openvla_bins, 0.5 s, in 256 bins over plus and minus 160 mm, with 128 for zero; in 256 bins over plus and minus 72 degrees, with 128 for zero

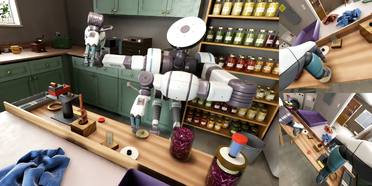R -270 -193 883, -7 91 41, -7 41 -91, 119, tips 21 -14 152, 30 130 154, 6 130 155. L -18 178 762, -7 91 40, 18 -39 90, 17, tips 21 -31 153, 23 -84 155, 9 -54 93. Camera 532, 7 -91 -41

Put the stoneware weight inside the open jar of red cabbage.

128 128 128 128 128 128 255 128 128 128 128 128 128 128 128 128 154 120 129 126 148 138 38 128 128 128 128 128 128 128 128 128
